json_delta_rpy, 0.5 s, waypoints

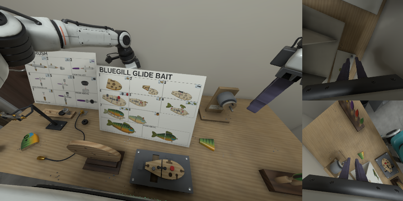R 393 -286 222, -1 0 -100, -72 70 1, 19. L 615 144 84, 10 -15 -98, 90 43 3, 21. Base. Head 7 46. Camera 150 10 458, 69 8 -72, 12 -99 0

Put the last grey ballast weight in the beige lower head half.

{"right": {"position": {"x": 7.0, "y": -8.6, "z": 6.1}, "rotation": {"roll": -0.5, "pitch": -0.1, "yaw": -1.9}}, "left": {"position": {"x": 5.6, "y": -16.9, "z": -55.9}, "rotation": {"roll": -1.9, "pitch": 1.1, "yaw": 8.0}}, "base": {"forward": -0.1, "left": 0.0, "turn_left": 0.0}, "head": {"pan": -0.1, "tilt": 0.0}}
